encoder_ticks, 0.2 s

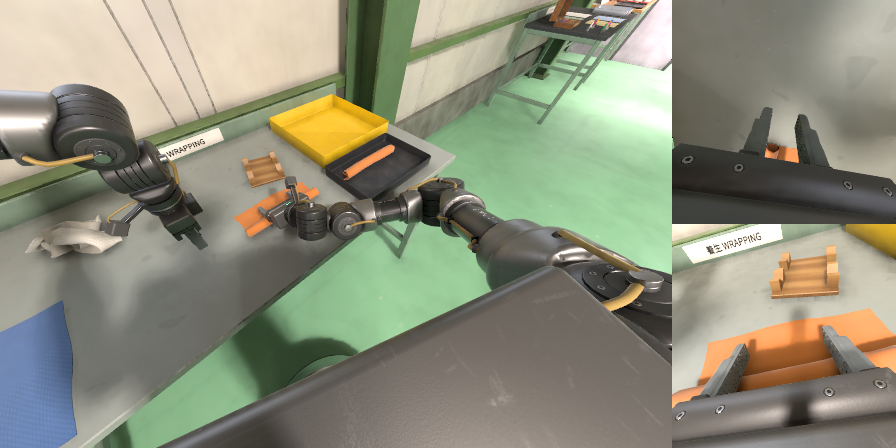R joints 59 26 -90 107 12 -62 -111, 629 -34 25, 86 31 -40, 34 -94 1, 89. L joints 113 20 -117 104 -67 16 102, 518 164 86, 0 0 -100, 94 34 0, 29. Torso joints 634. Base. Head -22 52. Camera 119 -28 523, 58 -23 -79, -37 -93 0
2720,2342,1023,3260,2185,1341,783,89,3332,2278,716,3229,1290,2234,3208,29,634,0,0,2048,1800,2637

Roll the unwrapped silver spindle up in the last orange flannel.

2715,2333,1034,3230,2165,1362,798,89,3331,2276,716,3226,1290,2236,3206,29,633,0,0,2048,1800,2637
